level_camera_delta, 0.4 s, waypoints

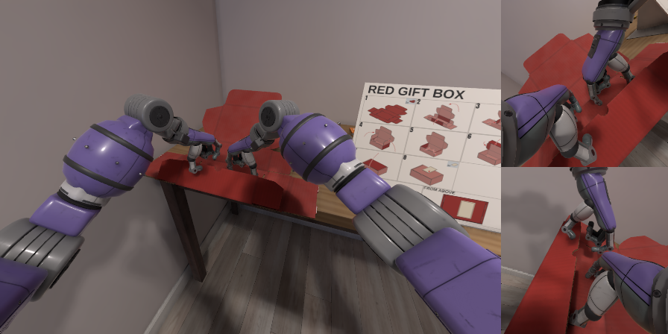R -27 333 450, 2 100 0, -80 1 60, 51, tips 15 2 125, 14 92 125, 6 44 74, -10 40 66. L -128 307 457, 3 100 5, -54 6 -84, 30, tips 16 -16 107, 16 -78 108, 6 -44 74, -10 -40 66. Base. Head 6 34. Camera 350, 0 56 83, 100 0 0

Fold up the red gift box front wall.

R500508498498499498500t500500500i503499501m500500500r500500500 L488483465515500490531t494523517i499480518m500500501r500500500 B500500500
